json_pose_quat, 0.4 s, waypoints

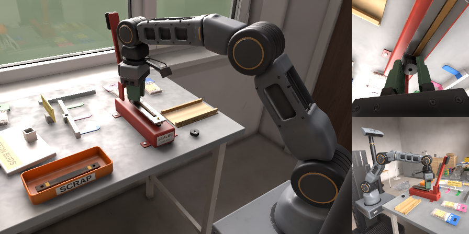R 562 200 89, -1 0 -100, -64 77 1, 23. Camera -149 563 504, 69 -50 -53, -56 -83 5
{"arm": {"position": [0.562, 0.200, 0.089], "rotation": [0.003, 0.340, -0.940, -0.003], "gripper": 0.023}}

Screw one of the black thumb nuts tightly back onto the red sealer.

{"arm": {"position": [0.562, 0.199, 0.088], "rotation": [0.003, 0.339, -0.941, -0.002], "gripper": 0.034}}
